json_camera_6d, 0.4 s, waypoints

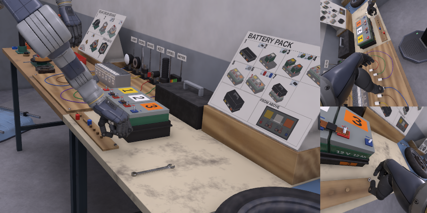R -143 105 1219, -6 94 33, 100 7 -3, 6, tips 17 32 106, 18 62 108, 6 43 74, -10 40 66, -22 39 60. L -409 -288 1641, -24 84 48, -68 -50 54, 85, tips 15 3 124, 21 -97 125, 4 -97 125, -12 -98 122, -27 -94 107. Base. Camera 534, 6 -94 -32
{"right": {"position": [-0.143, 0.105, 1.219], "rotation": [0.052, -0.325, 0.944, 0.997, 0.071, -0.030], "gripper": 0.006, "thumb": [0.017, 0.032, 0.106], "index": [0.018, 0.062, 0.108], "middle": [0.006, 0.043, 0.074], "ring": [-0.010, 0.040, 0.066], "little": [-0.022, 0.039, 0.060]}, "left": {"position": [-0.409, -0.288, 1.641], "rotation": [-0.695, 0.197, -0.691, -0.678, -0.500, 0.539], "gripper": 0.085, "thumb": [0.015, 0.003, 0.124], "index": [0.021, -0.097, 0.125], "middle": [0.004, -0.097, 0.125], "ring": [-0.012, -0.098, 0.122], "little": [-0.027, -0.094, 0.107]}, "base": [0.000, 0.000, 0.000]}

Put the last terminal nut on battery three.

{"right": {"position": [-0.147, 0.131, 1.228], "rotation": [0.051, -0.325, 0.944, 0.997, 0.071, -0.029], "gripper": 0.006, "thumb": [0.017, 0.032, 0.106], "index": [0.018, 0.062, 0.108], "middle": [0.006, 0.043, 0.074], "ring": [-0.010, 0.040, 0.066], "little": [-0.021, 0.040, 0.059]}, "left": {"position": [-0.409, -0.288, 1.641], "rotation": [-0.695, 0.197, -0.691, -0.678, -0.499, 0.539], "gripper": 0.085, "thumb": [0.015, 0.003, 0.124], "index": [0.021, -0.097, 0.125], "middle": [0.004, -0.097, 0.125], "ring": [-0.012, -0.098, 0.122], "little": [-0.028, -0.097, 0.106]}, "base": [0.000, 0.000, 0.000]}
